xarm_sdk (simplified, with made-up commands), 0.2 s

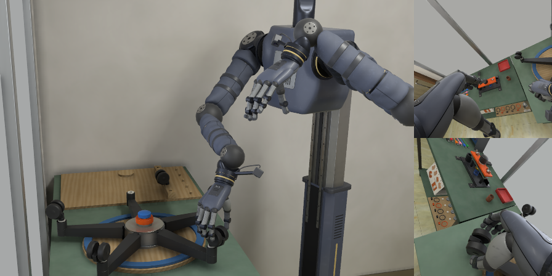R 483 183 130, -6 2 -100, 93 37 -4, 64, tips 15 7 124, 21 86 126, 4 86 126, -13 85 122, -27 83 110. L 440 330 509, 0 0 -100, -100 0 0, 96, tips 15 12 123, 21 -106 124, 4 -106 125, -13 -107 122, -28 -104 102. Base. Camera 1241 1353 796, -50 -82 -27, -86 52 2
right.set_servo_cartesian([483.4, 183.0, 130.0, -177.5, -2.4, 111.7])
right.set_gripper_position(564)
right.move_thumb(15.3, 7.4, 123.8)
right.move_index(21.4, 86.0, 125.5)
right.move_middle(4.4, 86.2, 125.5)
right.move_ring(-13.0, 85.4, 122.0)
right.move_little(-26.9, 83.0, 109.8)
left.set_servo_cartesian([440.0, 329.8, 508.9, 180.0, 0.0, -90.0])
left.set_gripper_position(850)
left.move_thumb(15.1, 12.0, 123.1)
left.move_index(21.1, -105.7, 124.2)
left.move_middle(4.0, -106.2, 125.3)
left.move_ring(-12.6, -106.9, 121.5)
left.move_little(-28.2, -104.4, 102.2)
base.move(0.0, 0.0, 0.0)

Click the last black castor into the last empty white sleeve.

right.set_servo_cartesian([483.7, 182.6, 129.5, -177.4, -2.4, 111.7])
right.set_gripper_position(541)
right.move_thumb(15.3, 8.1, 124.1)
right.move_index(20.9, 85.2, 125.3)
right.move_middle(4.4, 85.0, 125.3)
right.move_ring(-12.9, 84.8, 121.8)
right.move_little(-27.2, 86.9, 108.9)
left.set_servo_cartesian([440.0, 329.7, 508.8, 180.0, 0.0, -90.0])
left.move_thumb(15.0, 12.0, 123.1)
